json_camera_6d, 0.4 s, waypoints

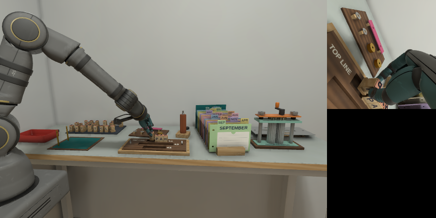R -53 101 761, 39 88 29, 12 -35 93, 6, tips 12 26 105, 13 52 106, 6 38 54. Base. Camera 292, -2 -98 -18
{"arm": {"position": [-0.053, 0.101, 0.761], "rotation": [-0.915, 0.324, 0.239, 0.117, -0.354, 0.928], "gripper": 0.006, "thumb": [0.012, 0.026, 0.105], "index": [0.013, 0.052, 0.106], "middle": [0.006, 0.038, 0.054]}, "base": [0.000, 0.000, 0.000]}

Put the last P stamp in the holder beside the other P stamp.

{"arm": {"position": [-0.047, 0.107, 0.760], "rotation": [-0.917, 0.312, 0.248, 0.127, -0.361, 0.924], "gripper": 0.000, "thumb": [0.013, 0.034, 0.103], "index": [0.014, 0.044, 0.103], "middle": [0.006, 0.037, 0.054]}, "base": [0.000, 0.000, 0.000]}
